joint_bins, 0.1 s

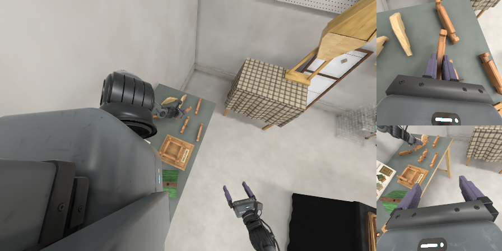R joints 37 42 -65 97 -49 9 -148, 396 -29 334, -8 81 -58, 100 6 -5, 94. L joints -37 47 -27 78 26 -17 -104, 188 555 89, 53 36 -77, 56 -83 -1, 17. Torso joints 756. Base. Camera 166 56 1043, 4 36 -93, 99 -11 0

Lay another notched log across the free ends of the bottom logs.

128 128 128 128 128 128 128 255 124 130 119 133 136 138 115 0 128 128 128 128
